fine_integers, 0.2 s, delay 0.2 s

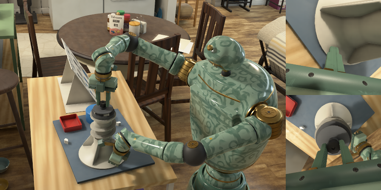R 543 -254 289, 0 0 -100, -71 70 0, 29. L 540 -155 38, 0 -45 -90, -74 -61 30, 0. Base. Camera 1144 952 1126, -48 -72 -51, -85 53 5
54302,-25359,28918,-12134,28975,-21,2910,54037,-15455,3752,24789,-10889,2590,0,0,0,0

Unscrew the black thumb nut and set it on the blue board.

54369,-25383,28845,-23968,20298,-15,2605,54014,-15497,3197,24822,-10870,2533,0,15,0,-1
